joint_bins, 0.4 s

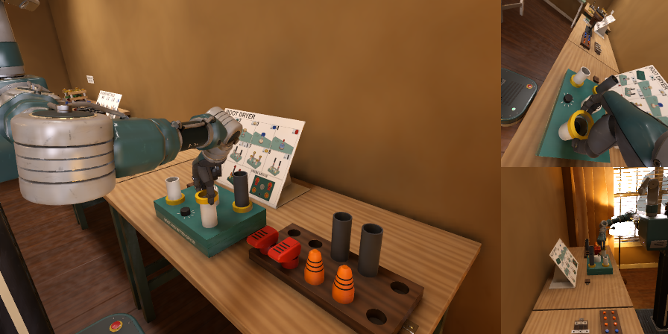R joints 74 95 -83 119 119 -60 -61, 357 -289 150, -1 0 -100, 25 97 0, 51, tips 15 13 124, 24 79 125, 6 80 125, -10 43 56, -22 41 51. Torso joints 612. Base. Camera 1 -892 498, 60 71 -37, 75 -66 -5

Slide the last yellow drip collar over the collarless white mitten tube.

125 127 125 127 127 133 125 98 128 128 128 128 128 128 128 128 128 128 128 128 128 128 128 128 128 128 128
